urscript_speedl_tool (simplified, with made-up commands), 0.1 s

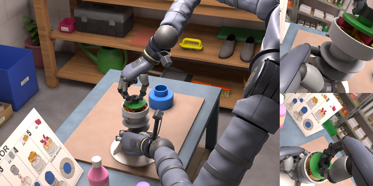R -44 816 1235, 0 100 0, -99 0 -14, 19, tips 14 29 124, 24 63 125, 7 63 125, -10 43 56, -22 42 51. L -44 967 1229, 13 53 84, 99 0 -15, 59, tips 16 -11 124, 24 -85 125, 7 -85 125, -10 -43 56, -22 -42 51. Base. Camera 1040, -2 54 84, 100 4 0

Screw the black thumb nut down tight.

right: speedl(in_tool([-0.003, 0.004, 0.005, 0.00, 0.00, 0.48]), a=5)
right: rq_move(243)
right: set_thumb([0.000, 0.000, 0.000])
right: set_index([0.000, 0.000, 0.000])
right: set_middle([0.000, 0.000, 0.000])
right: set_ring([0.000, 0.000, 0.000])
right: set_little([0.000, 0.000, 0.000])
left: speedl(in_tool([0.000, 0.000, 0.000, 0.00, 0.00, 0.00]), a=5)
left: rq_move(138)
left: set_thumb([0.000, 0.000, 0.000])
left: set_index([0.000, 0.000, 0.000])
left: set_middle([0.000, 0.000, 0.000])
left: set_ring([0.000, 0.000, 0.000])
left: set_little([0.000, 0.000, 0.000])
set_base([0.000, 0.000, 0.00])
